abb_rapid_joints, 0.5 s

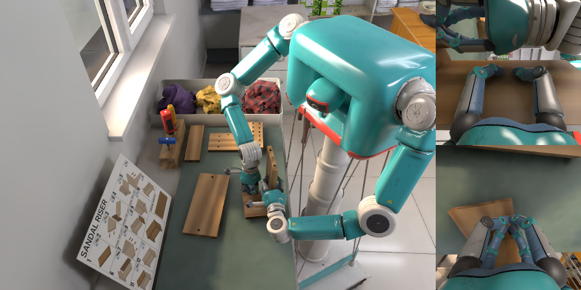R joints 50 22 -84 89 -128 74 69, 338 -74 52, 0 0 -100, -97 -23 0, 3, tips 0 -8 123, 8 0 123, 0 8 123, -9 0 123. L joints 21 15 -43 65 -61 79 -64, 286 -8 153, -43 -90 -1, 63 -31 71, 19, tips 0 19 122, 20 0 123, 0 -14 122, -13 0 122. Torso joints 632. Base. Camera 755 663 1090, -27 -68 -68, -90 43 -7
T_ROB_R: MoveAbsJ [49.6,22.2,-84.4,89.4,-127.7,73.7,68.6], vmax, fine, tool0;
T_ROB_R: g_MoveTo 2.6;
T_ROB_R: Set_thumb [0.0,-7.7,122.8];
T_ROB_R: Set_index [7.5,0.0,123.2];
T_ROB_R: Set_middle [0.0,8.3,122.5];
T_ROB_R: Set_ring [-8.5,0.0,122.9];
T_ROB_L: MoveAbsJ [20.8,14.8,-43.2,65.3,-60.5,78.6,-64.1], vmax, fine, tool0;
T_ROB_L: g_MoveTo 18.7;
T_ROB_L: Set_thumb [0.0,18.5,121.7];
T_ROB_L: Set_index [19.6,0.0,122.5];
T_ROB_L: Set_middle [0.0,-13.6,121.9];
T_ROB_L: Set_ring [-13.3,0.0,122.0];
Set_torso [631.7];
Set_base [0.0,0.0,0.0];

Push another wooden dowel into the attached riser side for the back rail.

T_ROB_R: MoveAbsJ [50.0,22.7,-84.1,90.5,-127.2,74.5,68.9], vmax, fine, tool0;
T_ROB_R: g_MoveTo 10.0;
T_ROB_R: Set_thumb [0.0,-12.0,123.2];
T_ROB_R: Set_index [11.9,0.0,123.7];
T_ROB_R: Set_middle [0.0,11.8,122.7];
T_ROB_R: Set_ring [-13.4,0.0,123.2];
T_ROB_L: MoveAbsJ [20.8,14.9,-43.4,65.3,-60.9,78.3,-63.9], vmax, fine, tool0;
T_ROB_L: g_MoveTo 3.7;
T_ROB_L: Set_thumb [1.0,-7.4,104.7];
T_ROB_L: Set_index [-22.4,-2.0,80.5];
T_ROB_L: Set_middle [5.0,26.4,83.9];
T_ROB_L: Set_ring [22.7,-3.0,87.9];
